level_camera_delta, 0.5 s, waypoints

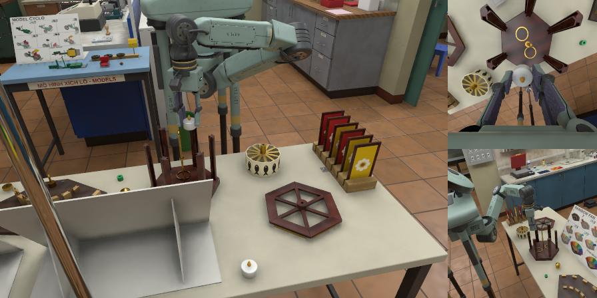R -113 422 820, -1 100 -5, -96 1 27, 36. Base. Camera 644, -2 54 84, 100 3 0

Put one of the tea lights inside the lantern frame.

R465505486500486501496
